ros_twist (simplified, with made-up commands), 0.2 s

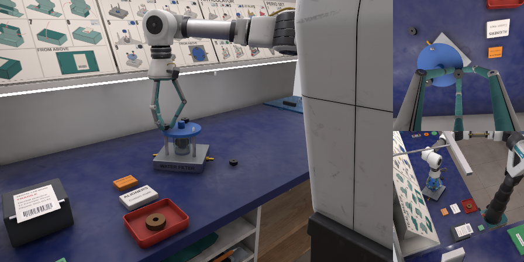R 631 -121 140, 0 0 -100, 56 83 0, 21, tips 0 -17 199, 15 8 199, -15 9 199. Base. Camera -56 272 408, 75 -56 -35, -60 -80 -2

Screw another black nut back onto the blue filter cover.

twist: {linear: {x: -0.002, y: -0.003, z: 0.005}, angular: {x: -0.01, y: -0.03, z: 0.11}}
gripper: {position: 0.006}
thumb: {thumb_x: 0.000, thumb_y: -0.032, thumb_z: 0.010}
index: {index_x: 0.046, index_y: 0.018, index_z: 0.014}
middle: {middle_x: -0.048, middle_y: 0.035, middle_z: 0.018}
cmd_vel: {linear: {x: 0.000, y: 0.000}, angular: {z: 0.00}}
